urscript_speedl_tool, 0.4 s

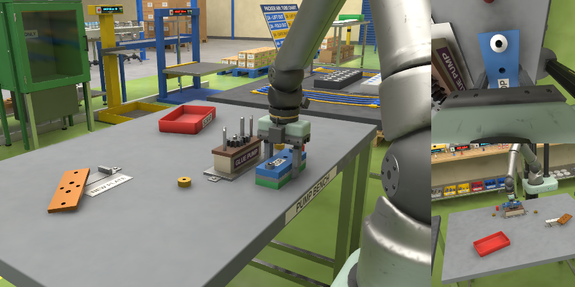R 150 367 882, 0 100 0, 82 0 -57, 56. Base. Camera 383, 0 32 95, 100 1 0

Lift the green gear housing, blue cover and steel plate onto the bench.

speedl(in_tool([-0.002, 0.000, 0.011, -0.01, 0.00, 0.00]), a=5)
rq_move(88)
set_base([0.000, 0.000, 0.000])
